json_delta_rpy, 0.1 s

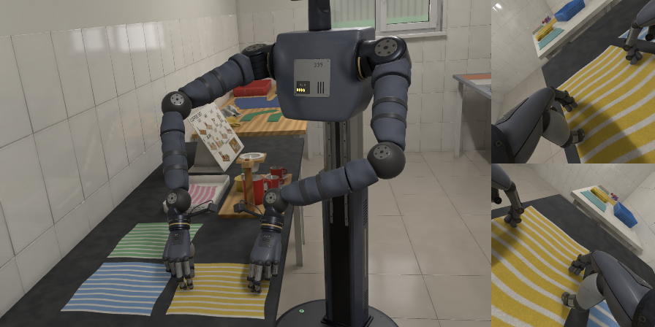R 602 -157 16, -3 8 -100, 88 48 1, 44, tips 15 18 124, 24 76 126, 6 77 125, -10 40 66, -21 39 59. L 526 24 16, 3 -9 -100, -96 -29 -1, 44, tips 15 -18 124, 24 -77 125, 6 -77 125, -10 -40 66, -22 -39 59. Base. Camera 1423 658 706, -77 -55 -31, -56 83 -8

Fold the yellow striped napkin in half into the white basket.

{"right": {"grip": 0.43, "thumb": {"thumb_x": -0.3, "thumb_y": -3.7, "thumb_z": 0.5}}, "left": {"grip": 0.28, "thumb": {"thumb_x": 0.0, "thumb_y": -2.9, "thumb_z": -0.6}, "index": {"index_x": -0.1, "index_y": 1.7, "index_z": -0.5}, "middle": {"middle_x": 0.0, "middle_y": 2.0, "middle_z": -0.1}, "ring": {"ring_x": 0.0, "ring_y": 0.0, "ring_z": -1.0}, "little": {"little_x": 0.0, "little_y": 0.0, "little_z": -0.9}}}
